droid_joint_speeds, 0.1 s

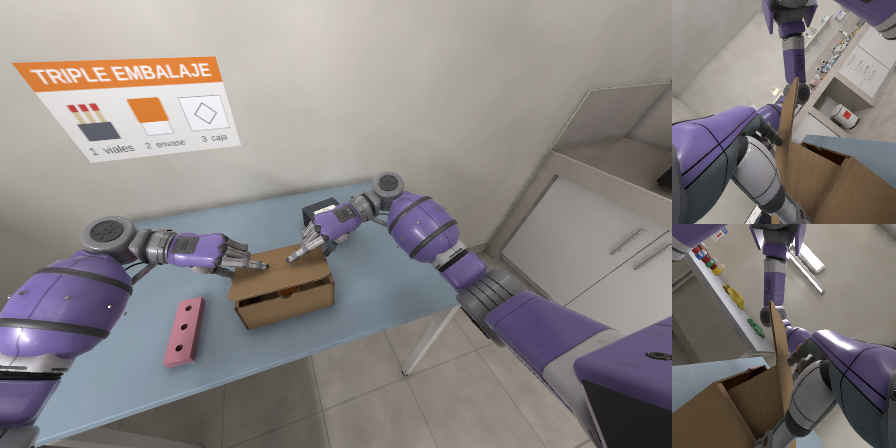R joints 56 27 -25 81 110 -90 -92, 465 -64 144, 5 62 -78, -41 73 55, 71, tips 17 -12 122, 15 106 123, 6 43 75, -10 40 66. L joints 57 30 -28 80 113 -88 -93, 464 72 144, 5 -62 -78, 41 72 -55, 67, tips 15 12 123, 15 -96 126, 6 -44 74, -10 -40 66. Torso joints 481. Base. Camera 140 -24 528, 71 -22 -67, -29 -96 0

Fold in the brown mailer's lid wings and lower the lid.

[0.00, 0.31, -0.15, 0.81, -0.60, 0.39, 1.09, 0.21, 0.002, 0.022, 0.018, 0.000, 0.000, 0.000, 0.000, 0.000, 0.000, 0.000, 0.000, 0.000, -0.06, 0.29, -0.10, 0.67, -0.53, 0.39, 0.71, 0.30, 0.010, -0.003, 0.001, 0.003, -0.010, -0.006, 0.000, 0.000, 0.000, 0.000, 0.000, 0.000, 0.001, 0.000, 0.000, 0.00]
